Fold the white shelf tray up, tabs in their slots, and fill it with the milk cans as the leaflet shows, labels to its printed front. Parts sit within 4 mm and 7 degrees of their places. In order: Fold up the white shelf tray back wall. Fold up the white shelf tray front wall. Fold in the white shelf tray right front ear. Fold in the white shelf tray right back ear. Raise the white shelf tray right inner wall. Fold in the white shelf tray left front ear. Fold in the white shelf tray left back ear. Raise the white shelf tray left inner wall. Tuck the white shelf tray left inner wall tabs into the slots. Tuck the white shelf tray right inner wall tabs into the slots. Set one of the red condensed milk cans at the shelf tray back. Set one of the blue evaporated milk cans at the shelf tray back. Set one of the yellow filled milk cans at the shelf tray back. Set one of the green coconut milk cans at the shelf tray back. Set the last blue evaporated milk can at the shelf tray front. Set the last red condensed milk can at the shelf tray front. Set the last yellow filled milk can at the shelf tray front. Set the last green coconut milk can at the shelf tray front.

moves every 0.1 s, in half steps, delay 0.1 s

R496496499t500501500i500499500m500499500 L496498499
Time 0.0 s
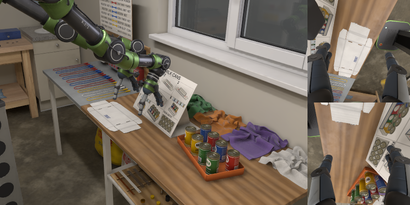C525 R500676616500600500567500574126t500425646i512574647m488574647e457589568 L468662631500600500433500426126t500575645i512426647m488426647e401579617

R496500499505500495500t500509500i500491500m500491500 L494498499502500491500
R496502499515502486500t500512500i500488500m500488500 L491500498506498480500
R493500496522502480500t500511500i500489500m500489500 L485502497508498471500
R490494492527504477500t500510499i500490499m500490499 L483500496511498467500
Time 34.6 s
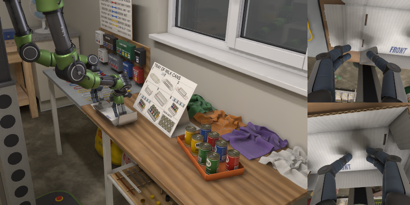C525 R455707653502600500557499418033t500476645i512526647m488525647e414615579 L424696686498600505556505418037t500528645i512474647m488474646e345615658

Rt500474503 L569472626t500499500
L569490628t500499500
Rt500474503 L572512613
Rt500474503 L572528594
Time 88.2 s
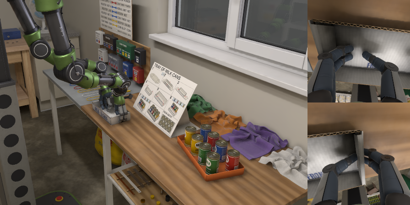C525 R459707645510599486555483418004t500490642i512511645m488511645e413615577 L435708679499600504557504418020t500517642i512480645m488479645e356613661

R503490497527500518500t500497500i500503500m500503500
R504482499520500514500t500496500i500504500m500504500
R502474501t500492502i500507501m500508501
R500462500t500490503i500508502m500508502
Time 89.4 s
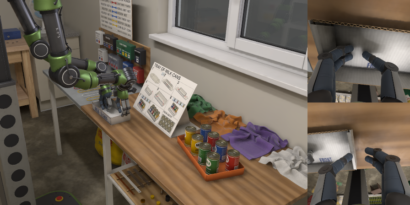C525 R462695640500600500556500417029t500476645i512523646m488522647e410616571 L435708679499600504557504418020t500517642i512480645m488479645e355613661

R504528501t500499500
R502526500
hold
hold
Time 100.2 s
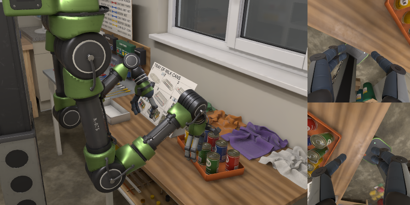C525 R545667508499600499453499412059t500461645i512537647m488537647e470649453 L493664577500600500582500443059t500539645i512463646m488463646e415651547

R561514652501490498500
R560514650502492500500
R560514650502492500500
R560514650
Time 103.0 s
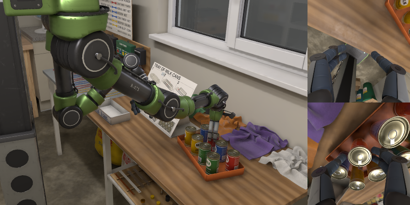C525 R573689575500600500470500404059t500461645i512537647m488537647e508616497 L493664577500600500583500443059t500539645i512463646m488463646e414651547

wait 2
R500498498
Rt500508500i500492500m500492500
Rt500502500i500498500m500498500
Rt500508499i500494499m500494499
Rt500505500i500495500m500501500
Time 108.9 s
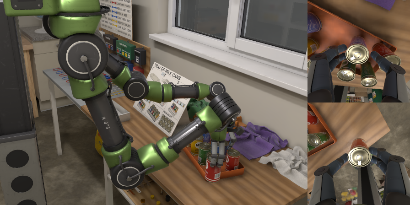C525 R557661486500600500495500400046t500469645i512532646m488532646e482647451 L580689555500600500561500420051t500535645i512466647m488466647e483623557

Lt500486497i500511498m500511498
Lt500482495i500515497m500515497
Lt500484496
L498484500t500483496i500514498m500515498
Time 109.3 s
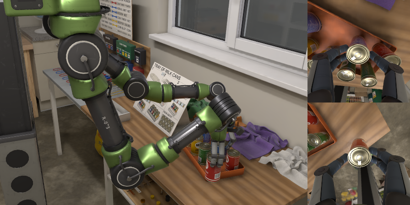C525 R557661486500600500495500400046t500469645i512532646m488532646e482647451 L580689555500600500561500420046t500531645i512468646m488468646e483623557

L498458500m500515497
L498424500
L498392500i500514497
L486372503500496500500
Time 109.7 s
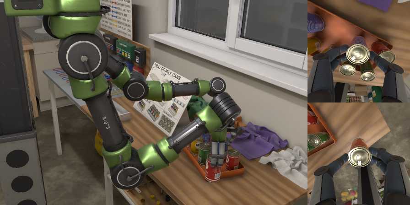C525 R557661486500600500495500400046t500469645i512532646m488532646e482647451 L580680555500600500561500420046t500531645i512468647m488468647e483624557

L469366509500492500500
L436390523500484500500
L396432539500476500500
L364470551499468502500
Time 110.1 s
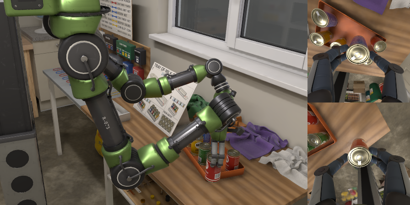C525 R557661486500600500495500400046t500469645i512532646m488532646e482647451 L572661558501600500566500425046t500531645i512468647m488468647e477629558

L347492557499462502500
L341500558499458502500
L341502558500456502500
L343502556500456502500
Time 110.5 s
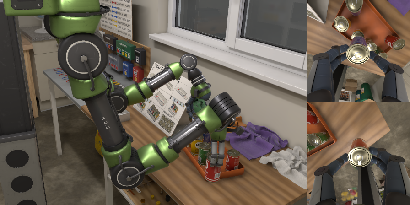C525 R556661486500600500495500400046t500469645i512532646m488532646e482647451 L547660568501600500582499442046t500531645i512468647m488468647e456642559

L343502558500454502500
L349502556500454502500
L358502552500454502500
L377502543500460502500
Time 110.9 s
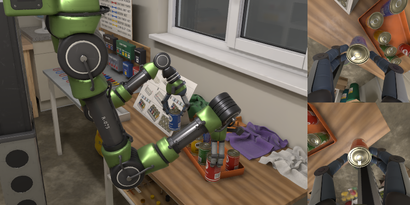C525 R556661486500600500495500400046t500469645i512532646m488532646e482647451 L522661577501600500594499465046t500531645i512468647m488468647e436649556

L400502536500466502500
L430500525500476500500
hold
hold
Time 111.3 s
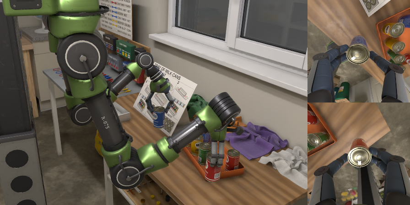C525 R556661486500600500495500400046t500469645i512532646m488532646e482647451 L509661582501600500598499480046t500531645i512468647m488468647e425650553

Rt500517496i500484496m500486498 L494500501500498502500
hold
hold
hold
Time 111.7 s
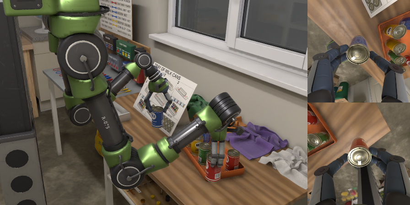C525 R557661486500600500495500400046t500469645i512532646m488532647e482647451 L508661583500600500598500481046t500531645i512468647m488468647e425650553

hold
B500502500
B498507502
B496514504
R495496503500500500500 B495522505
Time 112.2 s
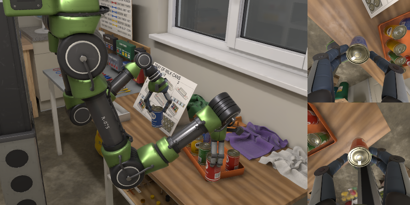C525 R556662487500600500496500400046t500469645i512532646m488532647e480647454 L507661584499600500598501481046t500531645i512468647m488468647e423650555

B494530507
B491537509
B489543510
B488549511
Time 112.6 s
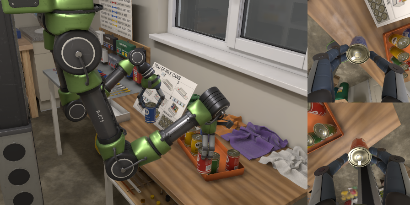C525 R547661503500600500498500400046t500469645i512532646m488532647e472647469 L497661598500600500599500484046t500531645i512468647m488468647e412650568

B487554513
B486558514
R497496503 B485561515
B484565516
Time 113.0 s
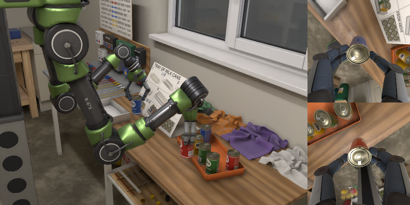C525 R532661528500600500502500400046t500469645i512532646m488532647e458647492 L478661621500600500599500488046t500531645i512468647m488468647e394650589

B484567517
B484569517
B483569517
B483569516
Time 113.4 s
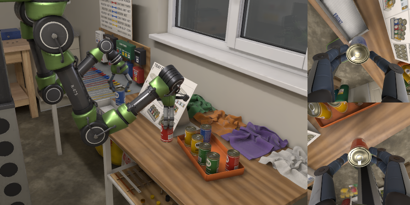C525 R513661559500600500507500400046t500469645i512532646m488532647e440647519 L453661649500600500600500493046t500531645i512468647m488468647e371650613

B483567516
B484565516
B485562515
B486558514
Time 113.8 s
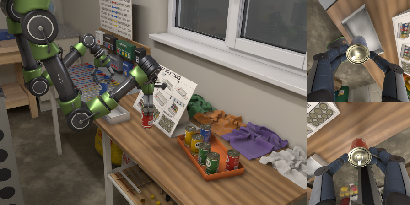C525 R491661588500600500512500401046t500469645i512532646m488532647e422647544 L428661675500600500600500498046t500531645i512468647m488468647e348650634

B487554513
B488549512
B490543510
B492536509
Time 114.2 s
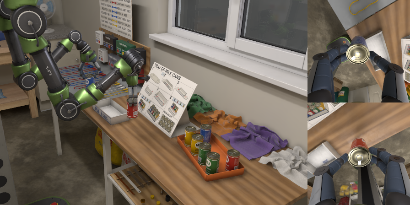C525 R474661610500600500516500401046t500469645i512532646m488532647e407647562 L407661695500600500600500501046t500531645i512468647m488468647e330650650

Lt500485497 B493530507
B494523506
B496515504
B499508502
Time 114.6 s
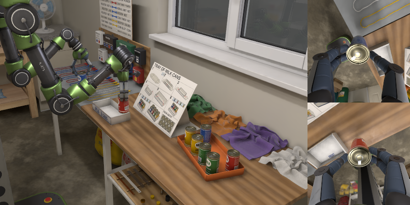C525 R464661622500600500518500402046t500469645i512532646m488532647e399647571 L395661705500600500600500504046t500532645i512469646m488468646e321650657

hold
hold
hold
hold
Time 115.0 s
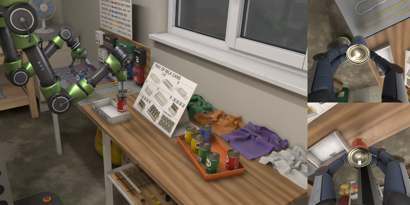C525 R464661622500600500518500402046t500469645i512532646m488532647e399647572 L395661706500600500600500504046t500532645i512469646m488468646e321650658

hold
hold
hold
hold
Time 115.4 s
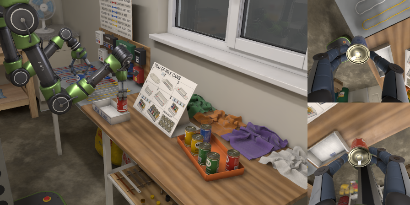C525 R463661622500600500518500402046t500469645i512532646m488532647e399647572 L395661706500600500600500504046t500532645i512469646m488468646e321650658

R497498503500498500500
R488498526500492500500
R476500553500484500500
R463502587500474500500
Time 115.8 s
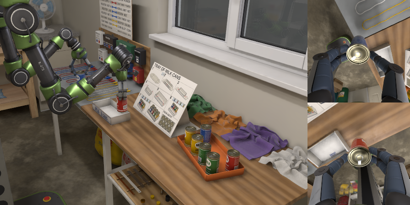C525 R463661624500600500520500402046t500469645i512532646m488532647e399647573 L395661706500600500600500504046t500532645i512469646m488468646e321650658

R454504610500468500500
R447504625502464500500
R443502635502462500500
R442502637502462500500
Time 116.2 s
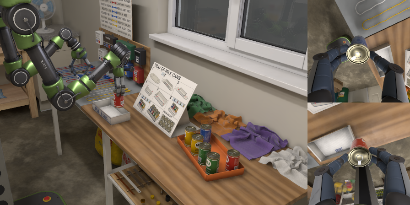C525 R456662643500600499538499407046t500469645i512532646m488532647e401645581 L395661706500600500600500504046t500532645i512469646m488468646e321650658

R442502637502464500500
R445502626502468500500
R452502612502472501500
R462500591502478501500
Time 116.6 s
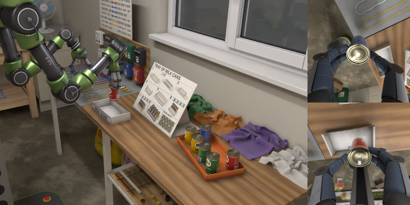C525 R447663665500600500556499417046t500469645i512532646m488532647e404641593 L395661706500600500600500504046t500532645i512469646m488468646e321650658

R469500569502484500500
R479500542502490500500
hold
hold
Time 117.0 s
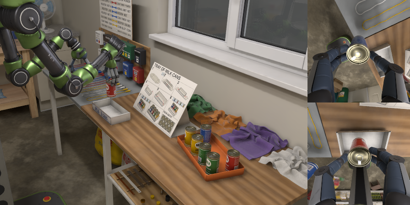C525 R442664677500600500563500422046t500469645i512532646m488532647e404638598 L395661706500600500600500504046t500532645i512469646m488468646e321650658

hold
R500496498
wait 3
R501498496
hold
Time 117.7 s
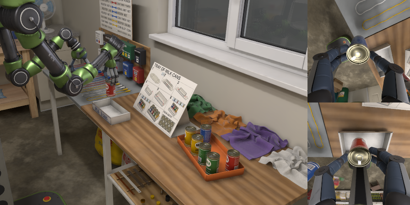C525 R442664677500600500563500422046t500469645i512532646m488532647e404638598 L395661706500600500600500504046t500532645i512469646m488468646e321650658

hold
hold
R500496498
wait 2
R502500501
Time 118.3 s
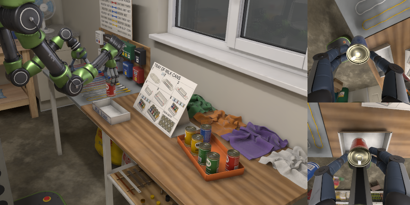C525 R443664677500600500563500422046t500469645i512532646m488532647e404638598 L395661706500600500600500504046t500532645i512469646m488468646e321650658

R505506503
R505516503
R502526501
R500542500
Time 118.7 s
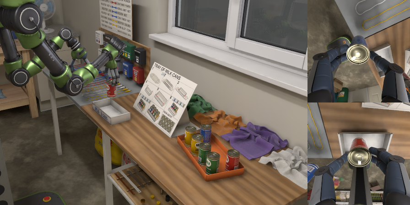C525 R443666678500600500563500423046t500469645i512532646m488532647e405638598 L395661706500600500600500504046t500532645i512469646m488468646e321650658

R500556498
R500566498
R500570498
R500558498
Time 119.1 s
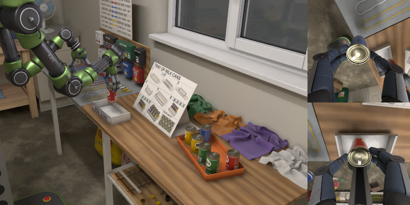C525 R444677678500600500563500422046t500469645i512532646m488532647e403639597 L395661706500600500600500504046t500532645i512469646m488468646e321650658

R502544500
R504534499
R504532501
R502532500
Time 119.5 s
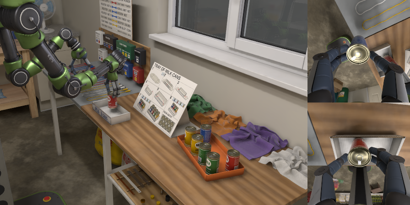C525 R444684678500600500563500423046t500469645i512532646m488532647e403639596 L395661706500600500600500504046t500532645i512469646m488468646e321650658

R500532500
R500526498
R498520499
hold
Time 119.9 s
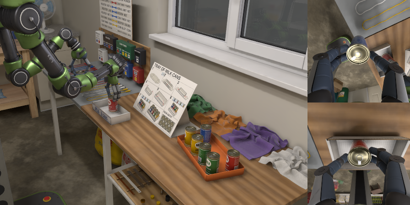C525 R444689678500600500563500422046t500469645i512532646m488532647e403640596 L395661706500600500600500504046t500532645i512469646m488468646e321650658

hold
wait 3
R499500496t500508498i500492498m500493499 Li500514496
Rt500501500i500499500m500499500
Rt500498500i500502500m500502500
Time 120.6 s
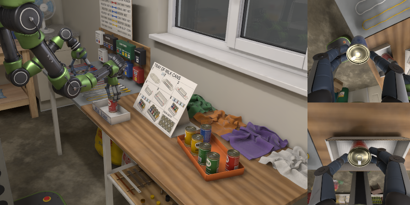C525 R444690678500600500563500423047t500468645i512532646m488532647e403640596 L395661706500600500600500504046t500532645i512469646m488469646e321650658

Rt500498500i500503500m500503500
Rt500497500i500504500m500504500
hold
Ri500502500
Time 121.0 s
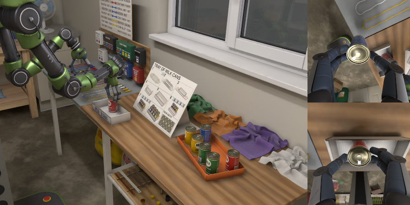C525 R444690678500600500563500422053t500465645i512535646m488535647e403640596 L395661706500600500600500504046t500532645i512469646m488469646e321650658

Rt500499500
R500486498t500499500 L510498489500502500500
R500466498 L531500476500508500500
R499444488500504500500t500499501 L559502461500514500500
